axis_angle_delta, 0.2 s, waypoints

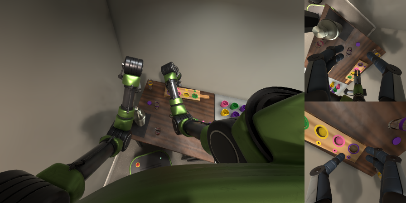R 590 -326 152, 1 0 -100, -17 99 0, 50, tips 0 -34 145, 12 33 147, -12 33 147. L 544 -40 322, 0 0 -100, 100 0 0, 56, tips 0 37 146, 12 -35 146, -12 -35 146. Base. Head -15 60. Camera 99 -19 884, 48 -13 -87, -27 -96 0

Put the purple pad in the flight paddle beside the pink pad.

right position: -0.2 3.9 3.7; rotation: 0.58 0.81 -0.04 0.4; gripper: 5.0; thumb: 0.0 0.0 0.0; index: 0.0 0.0 0.0; middle: 0.0 0.0 0.0
left position: 0.0 0.0 0.0; rotation: 0.85 -0.52 -0.02 0.3; gripper: 5.6; thumb: 0.0 0.1 0.0; index: 0.0 -0.2 0.0; middle: 0.0 -0.2 0.0
base: 0.0 0.0 0.0
